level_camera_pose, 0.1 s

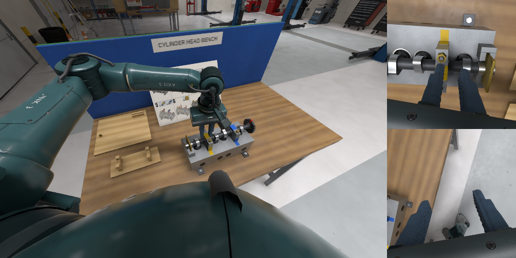R 472 178 190, 20 95 25, 76 1 -65, 58. L 47 379 311, 1 100 -1, -98 1 -20, 21. Base. Head 10 49. Camera 567, 0 75 66, 100 0 0
R618544298520595525576501435058 L512595328501600499402501480021 B500500500 E500500

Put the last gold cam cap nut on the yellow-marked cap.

L498593331501600500412501452021
